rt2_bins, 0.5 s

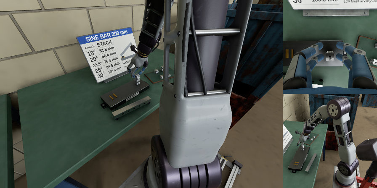R 764 -248 118, 44 0 -90, 2 -100 1, 33, tips 18 -25 147, 18 25 147, -18 25 146, -18 -25 146. Camera 285 134 480, 55 -50 -67, -67 -74 0

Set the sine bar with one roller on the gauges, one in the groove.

0 109 147 141 127 130 183 180 128 127 128 128 129 128 128 129 128 128 127 128
